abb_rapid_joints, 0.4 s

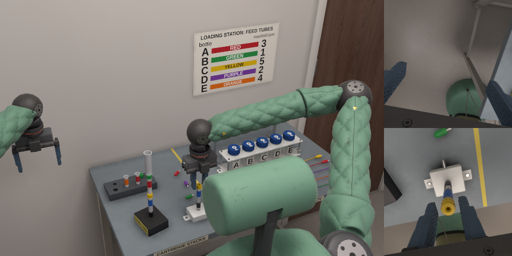R joints 121 39 -110 125 -70 77 -104, 586 -76 143, 0 0 -100, 7 -100 0, 30. L joints 115 61 -99 100 104 -100 39, 751 423 237, 0 0 -100, 0 -100 0, 110. Torso joints 463. Camera -425 349 1008, 80 -31 -50, -36 -93 1
T_ROB_R: MoveAbsJ [121.3,38.8,-109.8,125.1,-69.9,77.2,-104.2], vmax, fine, tool0;
T_ROB_R: g_MoveTo 29.9;
T_ROB_L: MoveAbsJ [115.2,61.3,-99.3,99.8,103.8,-100.4,38.8], vmax, fine, tool0;
T_ROB_L: g_MoveTo 110.0;
Set_torso [463.0];

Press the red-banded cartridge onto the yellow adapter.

T_ROB_R: MoveAbsJ [122.2,37.6,-108.8,122.1,-67.9,78.7,-106.0], vmax, fine, tool0;
